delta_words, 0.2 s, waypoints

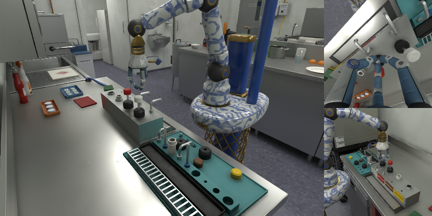R -106 318 902, 0 100 -1, -54 -1 -84, 9, tips 0 -12 147, 11 7 147, -11 6 146. Base. Camera 1429, 0 43 90, 100 1 0

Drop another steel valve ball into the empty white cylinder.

R left 42 up 6 away 31 tipaway 0 close 9t500509496i489492494m511493494 B500500500
